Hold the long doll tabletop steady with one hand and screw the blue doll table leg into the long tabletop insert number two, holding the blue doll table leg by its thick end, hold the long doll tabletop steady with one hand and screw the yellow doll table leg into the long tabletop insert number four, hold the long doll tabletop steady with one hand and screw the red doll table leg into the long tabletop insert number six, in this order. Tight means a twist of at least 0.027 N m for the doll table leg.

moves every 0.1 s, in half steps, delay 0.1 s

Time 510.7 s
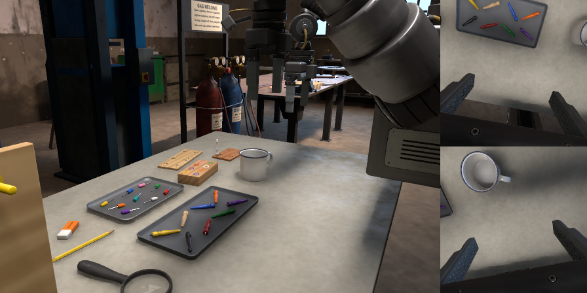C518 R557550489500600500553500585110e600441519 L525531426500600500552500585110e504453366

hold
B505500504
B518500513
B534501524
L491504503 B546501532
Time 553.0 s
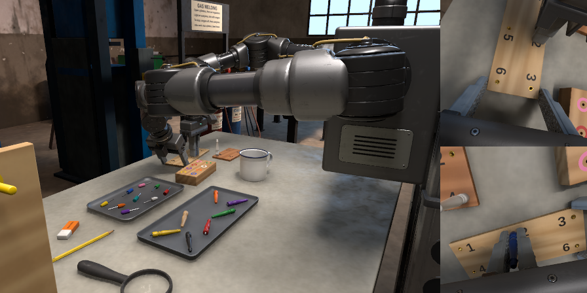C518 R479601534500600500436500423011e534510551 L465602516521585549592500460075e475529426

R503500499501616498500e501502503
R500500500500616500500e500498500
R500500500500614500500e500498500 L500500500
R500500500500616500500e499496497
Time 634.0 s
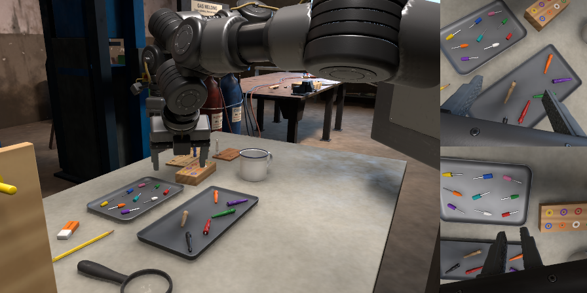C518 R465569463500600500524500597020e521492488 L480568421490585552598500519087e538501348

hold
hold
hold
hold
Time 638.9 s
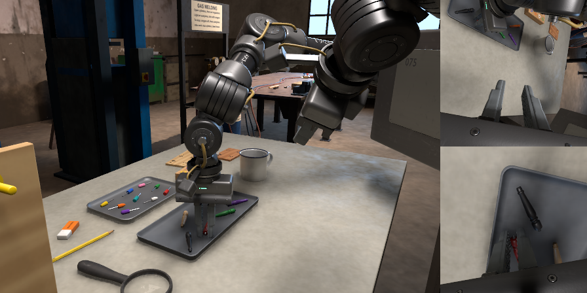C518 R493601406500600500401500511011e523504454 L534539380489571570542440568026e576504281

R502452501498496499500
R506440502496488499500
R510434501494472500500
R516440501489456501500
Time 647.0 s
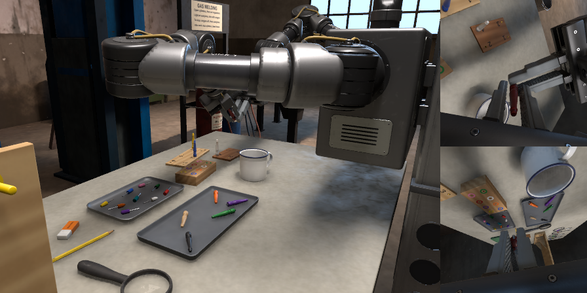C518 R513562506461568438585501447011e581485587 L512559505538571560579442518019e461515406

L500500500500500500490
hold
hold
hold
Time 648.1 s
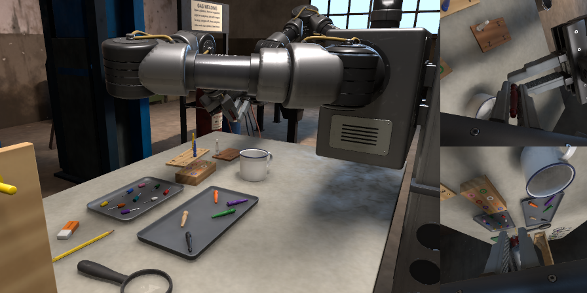C518 R513562506461568438585501447023e581485587 L512559505538571560579442518011e461515407

R503500505500500500504
R509500511 L500498500
R514500523499502497540 L499496497
R518502537498506493540 L497494497498498499500
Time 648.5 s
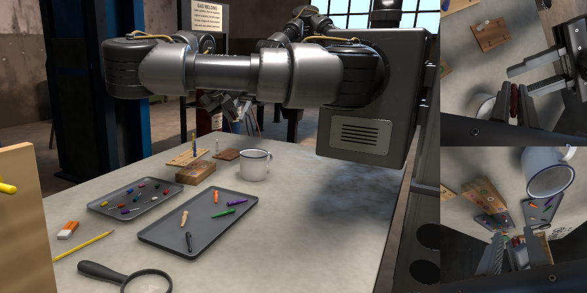C518 R513562507461568438585501447030e582485588 L512559505538571560579442518011e461515407

R515504547495516484540 L486498498494496498500
R505508552492528470536 L472504504486490498500
R488512551488542457500e506508506 L455514511475484499500
R472516548486556445500 L435524520466476500500
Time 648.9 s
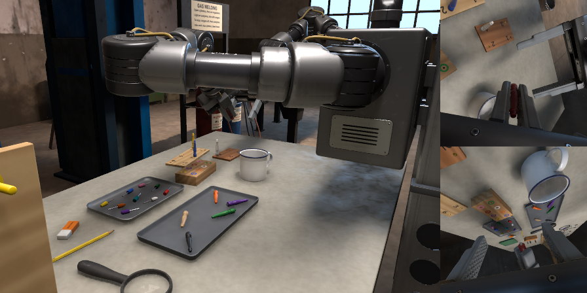C518 R516563517462571441575486435094e588486592 L508559505536574557577442526011e461512409

R465518546483566440500 L421534526458468501500
R461516544486572439500 L413538530455462503500e519456579
R462516543487574441500 L411540529455460505500
R462516543488576444500 L409538530456458507500
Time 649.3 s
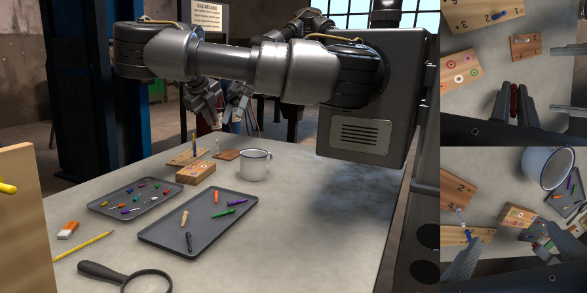C518 R509566525468579448533458416095e584486590 L494565509527586542569452554011e463506419

R462518543489576446500 L409538530457456510500
R461516544491578447500 L409538530458456514500e556468616
R461516544493582450500 L412540527462456515500e567470621
R461516544496584453500 L419540525466460516500e574490617
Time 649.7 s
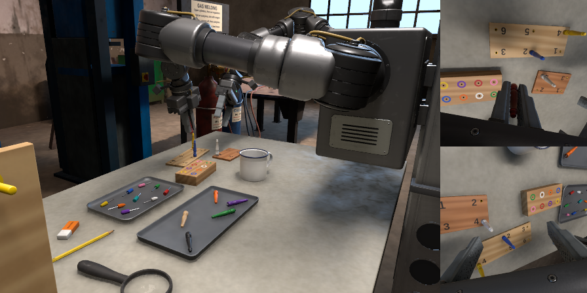C518 R501570534475587457468451419095e575487585 L475573515513597520550476583011e471500440

R461514544497584455500 L435544520474468515500e568512603
R461514544499584458500 L453550515483478514500
R461516544502586461500 L470556509491486510500
R460516542503588463500 L486556504
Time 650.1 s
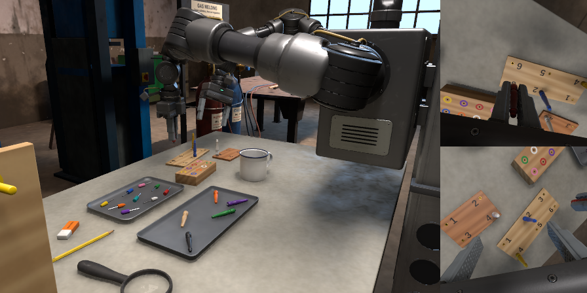C518 R492573545483594469411472463095e563490576 L461584519501600501529498596011e486504463

R462518541504586466500e443518449 L496546501
R467524538507580471500e445520447 L500532500499500502500
R473534533507568477500 L500520500
R480552525505550485500
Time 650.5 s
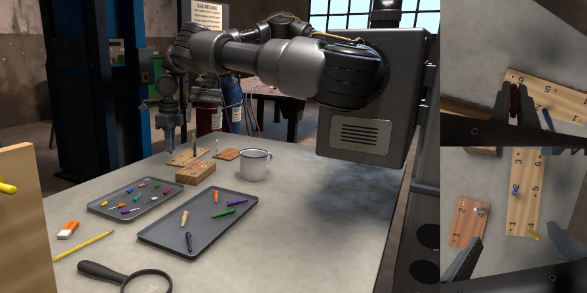C518 R485577552490597479401493514095e555493568 L460592519500600500528500596011e486508465

R486564517503530490500
R494568506504514495500
R499558502
R500542500
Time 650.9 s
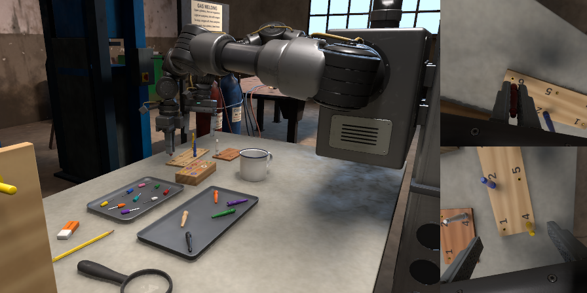C518 R482590555494599484408501539095e547505562 L460593519500600500528500596011e486509465

R499524502
hold
hold
hold
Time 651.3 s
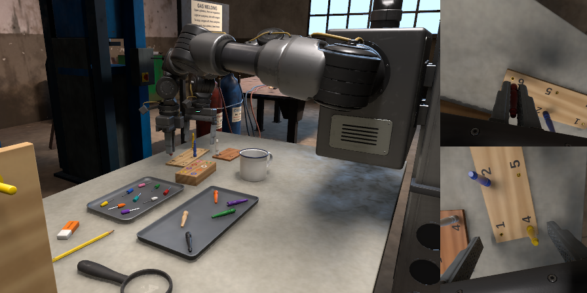C518 R482595556494599484408500538095e547507562 L460593519500600500528500596011e486509465

R500504500
R500512500
R500522500
R500526500
R500526500
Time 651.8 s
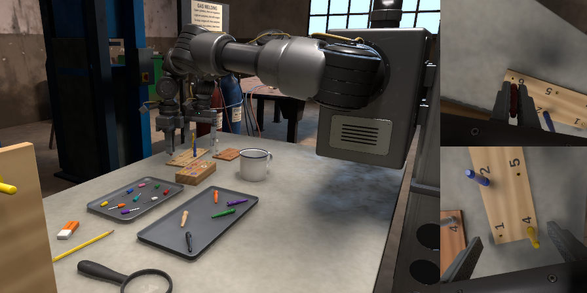C518 R482597556493599484408500538095e547509562 L460593519500600500528500596011e486509465

R500520500
R500516500
R500510500500500500476
hold
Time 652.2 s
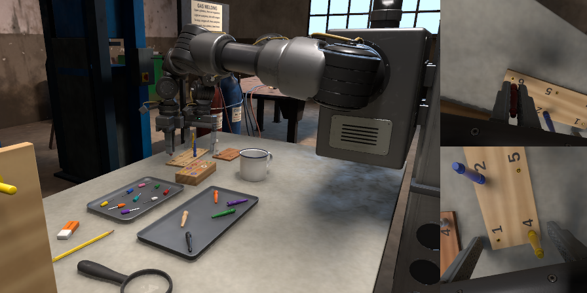C518 R482602556493599484408500538095e546512562 L460593519500600500528500596011e486509465

hold
hold
hold
hold
R500500500500500500496 L501504498
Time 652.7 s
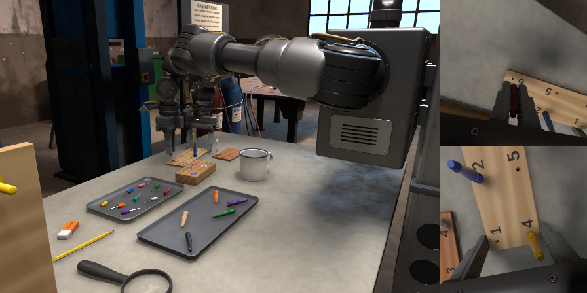C518 R482602556494599484408500538075e546512562 L460593519500600500528500596011e486509465

L501510498
L501516498
L501520498
L499520497
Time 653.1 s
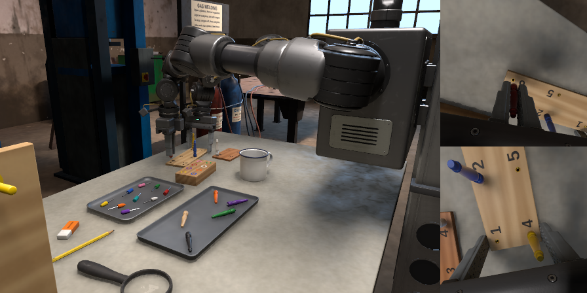C518 R482602556493599484408500538075e546512562 L460595519500600500528500596011e486510465

L498516499
L500510500
L500508500
hold
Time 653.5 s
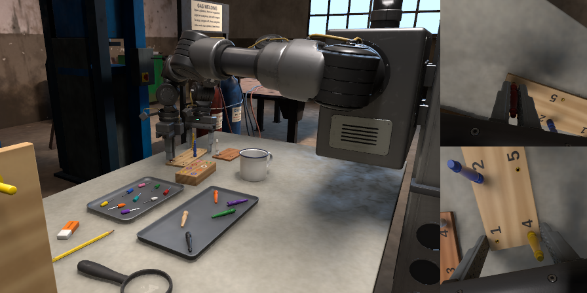C518 R482602556494599484408500538075e546512562 L460598519500600500528500596011e485513465

L500502500
hold
hold
L500502500500546500500
L500502500500590500500
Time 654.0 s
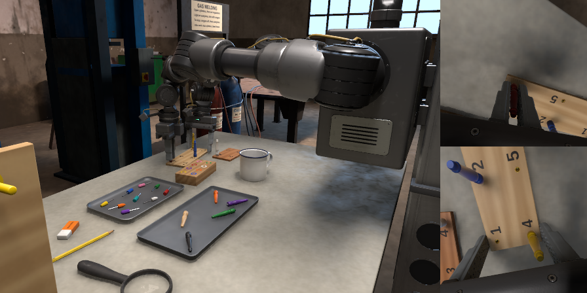C518 R482602556493599484408500538075e546512562 L460598519500600500530500596011e485513465

L500502500499614502500
L502502501499618502500
L500502500500616500500
L500500500500616500500e502496501
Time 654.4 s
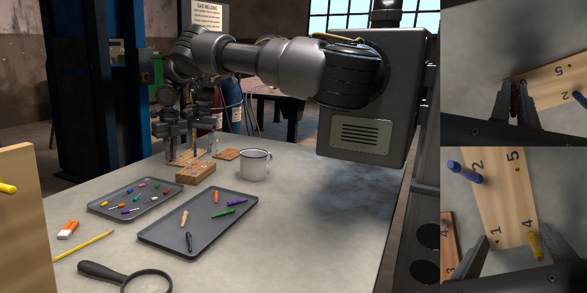C518 R482602556493599484408500538075e546512562 L460598519500600500589500546011e486509465

L500500500500616500500
L500500500500614500500e500500500
L500500500500616500500e498502499
L502500501500614500500
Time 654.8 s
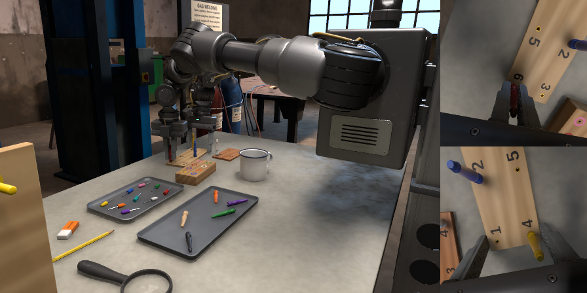C518 R482602556493599484408500538075e546512562 L460598519500600500594500466011e486508465

L500500500501616503500e499498497
L501500498501616503500e499502497
L501500498500616500500e497502497
L501500498500614500500e502496501
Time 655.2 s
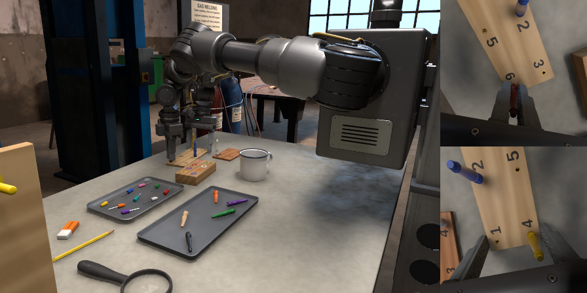C518 R482602556493599484408500538075e546512562 L460598519500600500540500408011e486508465

L500500500500614500500e500498500
L500500500500616500500e498504499
L500500500500616500500
L501500498500616500500e497500497
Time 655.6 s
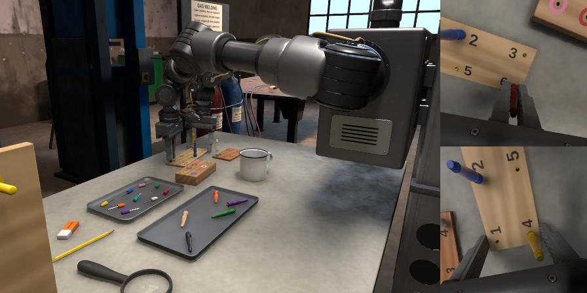C518 R482602556493599484408500538075e546512562 L460598519500600500461500408011e486508465

L501500498500616500500e497500497
L498500499500616500500e500500500
L498500499500616500500e500498500
L499500502500614500500e498502499
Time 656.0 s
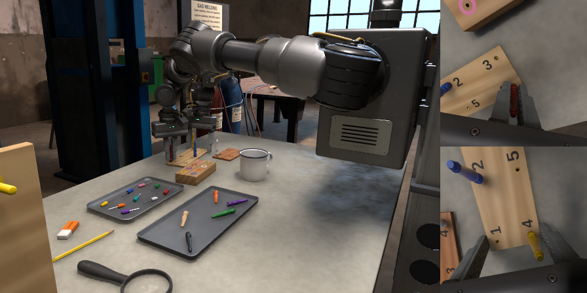C518 R482602556494599484408500538075e546512562 L460598518500600500403500476011e486507465

L500500500500614500500e500500500
L500500500500614500500e500500500
L500500500500616500500e500500500
L499500502502614501500
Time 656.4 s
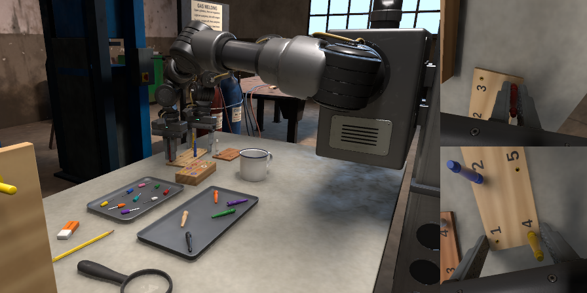C518 R482602556494599484408500538075e546512562 L460598518500600500416500554011e486507465

L499500502500616500500e504484501
L500500500500610500500
L500500500500570500500
L500500500500526500500
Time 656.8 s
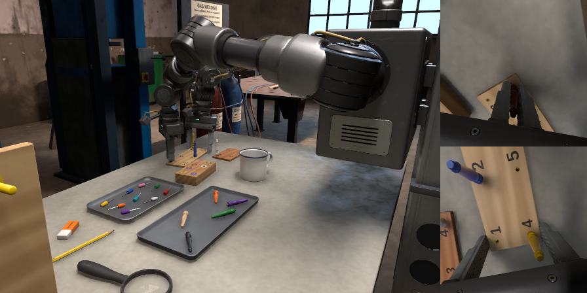C518 R482602556493599484408500538075e546512562 L460599519500600500471500596011e487504465

hold
L500500500500500500500
hold
L500500500500500500507
hold
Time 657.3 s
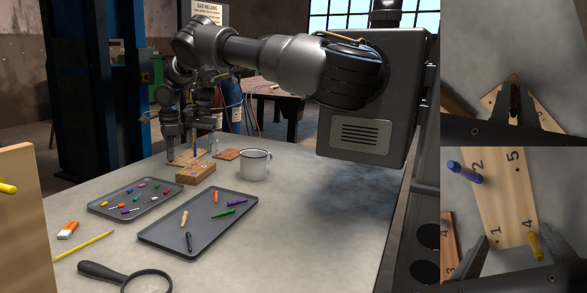C518 R482602556493599484408500538075e546512562 L460599519500600500473500596011e487504465

hold
hold
L500500500500476500500
L500500500500432500500
L500500500500398500500
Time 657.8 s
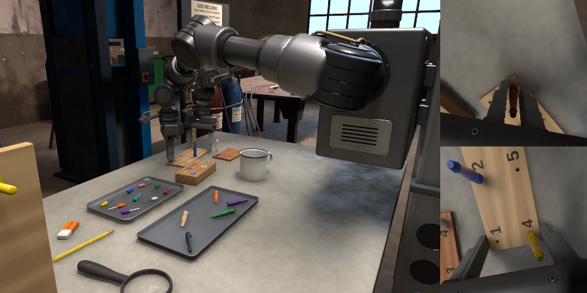C518 R482602556493599484408500538075e546512562 L460599519500600500462500592018e487505465

L500502500500386500500
L501502498500384500500
L501502498500386500500
L500500500500384500500
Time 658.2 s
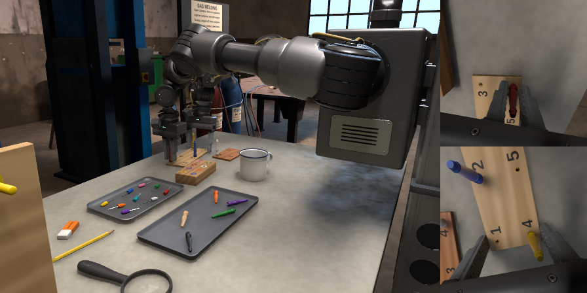C518 R482602556493599484408500538075e546512562 L460599519500600500411500546018e486509465

L500502500500384500500
L500500500500384500500e500512500
L502502501500386500500e502502501
L500500500500384500500
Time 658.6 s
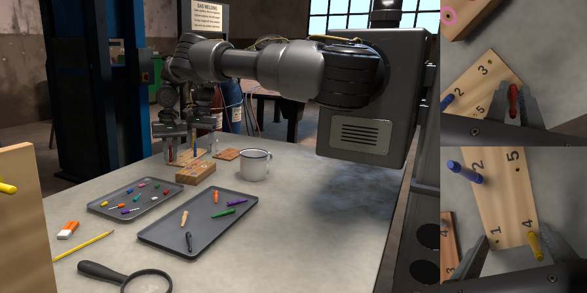C518 R482602556494599484408500538075e546512562 L460599519500600500406500467018e485514464

L502502501500384500500e504502501
L501502498500386500500e501500498
L500500500500386500500e502496501
L500500500500384500500e499500502
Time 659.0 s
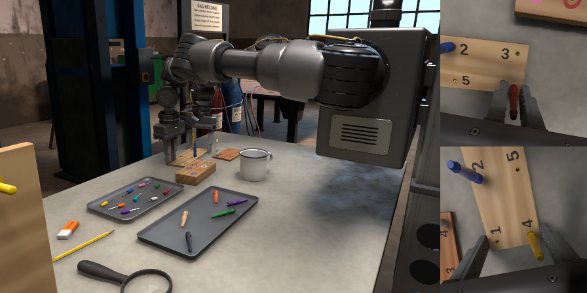C518 R482602556494599484408500538075e546512562 L460599519500600500460500408018e485514465

L500500500500384500500e504498501
L501502498501384498500
L500500500501384498500e498500499
L500500500500382500500e504498501
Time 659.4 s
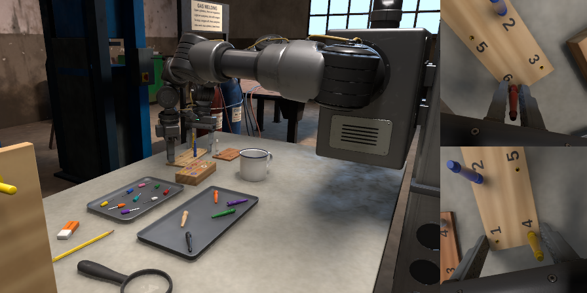C518 R482602556494599484408500538075e546512562 L460600519500600500540500408018e485515465

L502500501498386499500e505498506
L502502501500382500500e502498501
L500502500500384500500
L501500498500386500500e498504499
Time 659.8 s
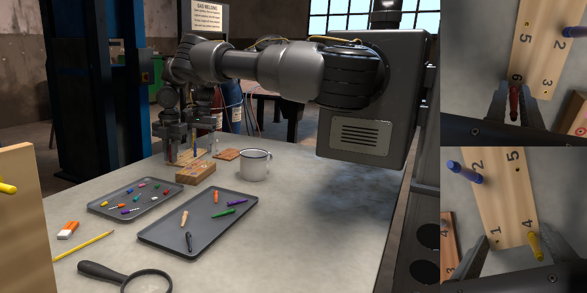C518 R482602556494599484408500538075e546512562 L460600519500600500595500468018e486514465

L501502498501384498500e496504499
L500500500500384500500e497496501
L500502500500382500500e499502502
L502502501500386500500
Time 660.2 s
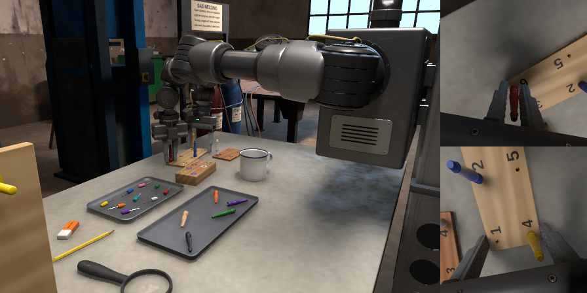C518 R482602556494599484408500538075e546512562 L460600519500600500588500547018e485515465

L500500500500384500500e501514503
L501502498500408500500
L500500500500452500500
hold
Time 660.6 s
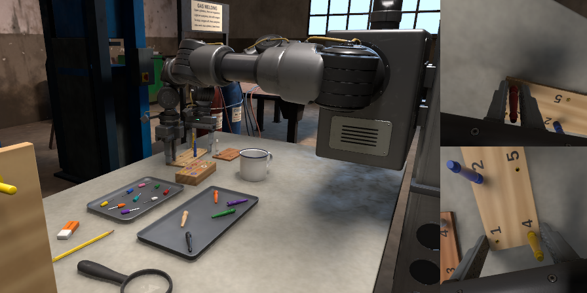C518 R482602556494599484408500538075e546512562 L460600519500600500531500595018e486517465

hold
L500500500500500500492
hold
hold
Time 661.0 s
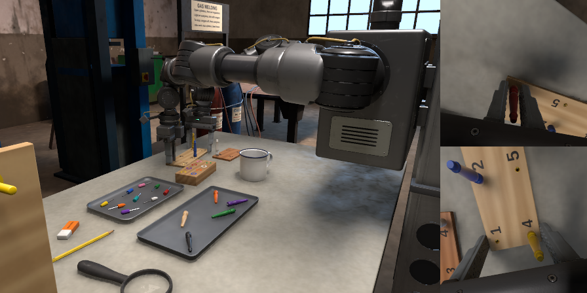C518 R482602556494599484408500538075e546512562 L460600519500600500525500597018e486517465

L500500500500500500497
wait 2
L502498501500546500500
L502498501500592500500
L500500500500614500500
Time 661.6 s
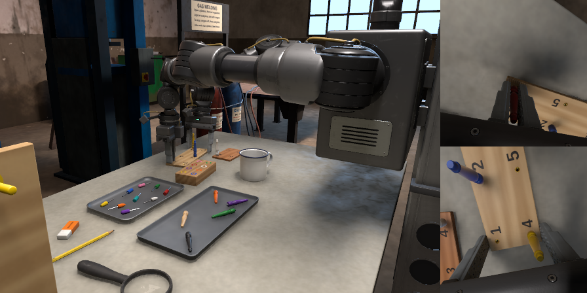C518 R482602556494599484408500538075e546512562 L460600519500600500535500594011e486517465

L500500500500616500500
L500500500500616500500e497468497
L500498500500618500500
L501498498500614500500
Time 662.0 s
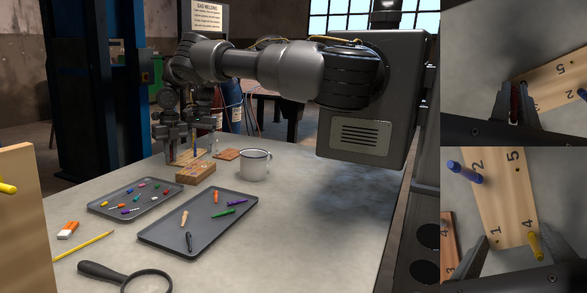C518 R482602556493599484408500539075e546512562 L460601519500600500592500538011e486512465

L502500501500614500500e500492500
L500500500500616500500e498502499
R500500500500500500500 L500500500500618500500
L500498500500616500500e500496500
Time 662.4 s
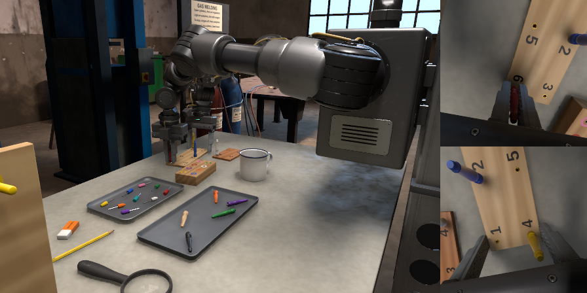C518 R482602556494599484408500538075e546512562 L460601519500600500591500459011e486510465

L500500500500614500500e498502499
L500500500500616500500e496508499
L498500499502616501500
L500500500502616501500e499498497
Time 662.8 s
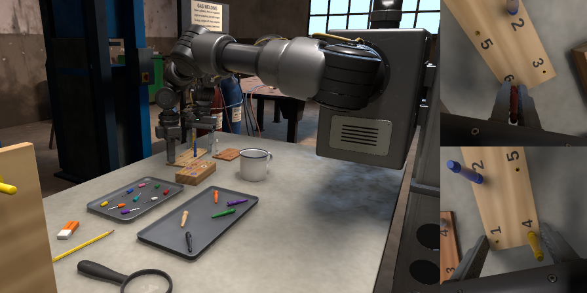C518 R482602556493599484408500538075e546512562 L460601519500600500522500402011e486509465

R501498498 L500498500500616500500e498500499
L500500500500616500500e498504499
L500500500500616500500e498500499
L500500500500616500500e498498499
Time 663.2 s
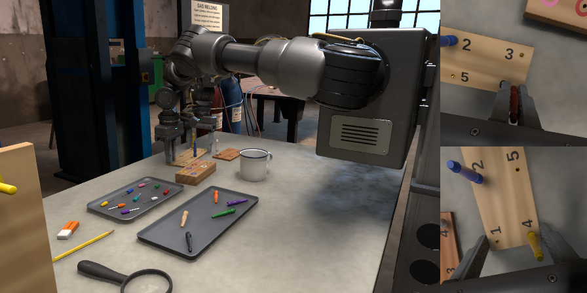C518 R482602556493599484408500539075e546512562 L460601519500600500443500418011e486509465

L500500500502614501500e499498497
L500498500502616501500e499502497
L500498500500616500500e498502499
L502500501500616500500e500498500
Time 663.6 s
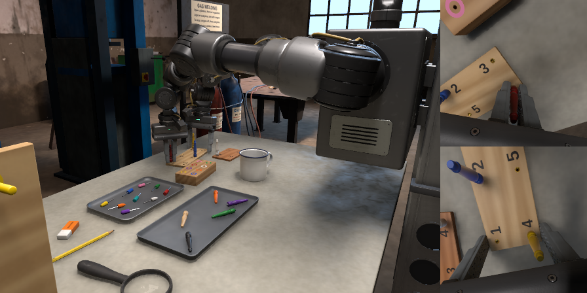C518 R482602556493599485408500538075e546512562 L460600519500600500401500486011e486509465

L502500501500616500500e500498500
L502498501500616500500e498502499
L500500500500616500500
L500500500500616500500
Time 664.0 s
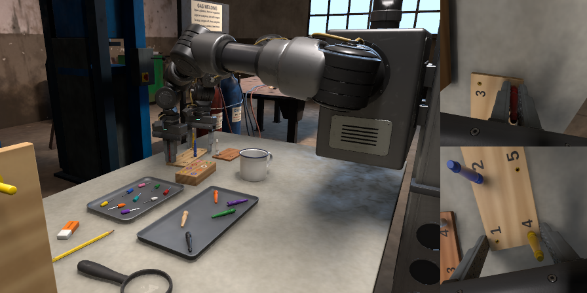C518 R482602556494599484408500538075e546512562 L460600519500600500422500563011e486509465

L500500500500608500507e504482501
L502498501500570500500
hold
R500500500 L500500500
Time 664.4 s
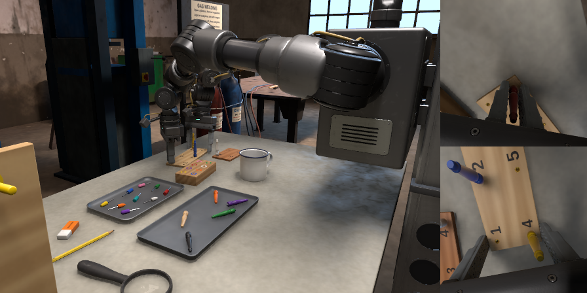C518 R482602555494599484408500538075e546512562 L460601519500600500472500596018e487506465

L500502500500492500500
L500500500500454500500
L500500500500412500500
L500500500500388500500
